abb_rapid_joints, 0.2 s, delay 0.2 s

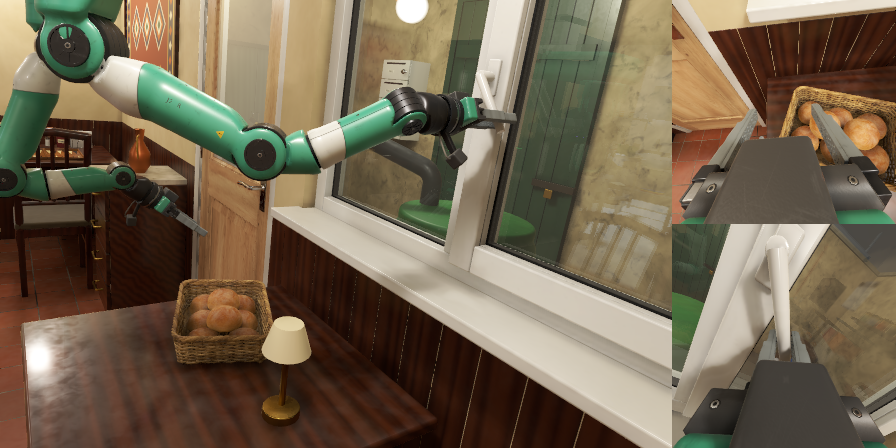R joints 31 59 61 -131 41 112, 671 -463 640, 100 -2 0, -2 -88 47, 19. L joints 0 -30 128 0 -45 0, 310 197 252, 80 0 -60, 0 -100 0, 80. Torso joints 433. Base. Camera -99 -1058 665, 55 79 -27, 83 -54 11
T_ROB_R: MoveAbsJ [30.8,59.0,60.6,-131.3,40.7,111.6], vmax, fine, tool0;
T_ROB_R: g_MoveTo 19.4;
T_ROB_L: MoveAbsJ [-0.1,-29.9,127.7,-0.3,-44.7,0.4], vmax, fine, tool0;
T_ROB_L: g_MoveTo 80.0;
Set_torso [433.5];
Set_base [0.0,0.0,0.0];

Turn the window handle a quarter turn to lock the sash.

T_ROB_R: MoveAbsJ [26.6,54.1,67.6,-136.9,41.2,137.1], vmax, fine, tool0;
T_ROB_R: g_MoveTo 0.2;
T_ROB_L: MoveAbsJ [1.4,-29.9,127.8,1.3,-44.9,-1.8], vmax, fine, tool0;
Set_base [0.1,-0.1,0.0];
